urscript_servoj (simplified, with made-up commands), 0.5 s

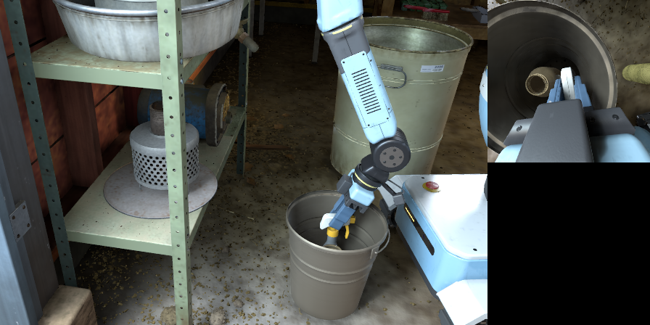R joints 2 107 5 100 9 -52 -2, 551 17 199, 40 -7 -91, -17 -98 0, 24. Camera 859 929 901, -7 -86 -51, -100 7 3
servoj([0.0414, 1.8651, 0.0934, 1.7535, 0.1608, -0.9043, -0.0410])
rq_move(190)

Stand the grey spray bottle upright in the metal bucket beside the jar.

servoj([0.0411, 1.8674, 0.0933, 1.7493, 0.1612, -0.9015, -0.0413])
rq_move(136)
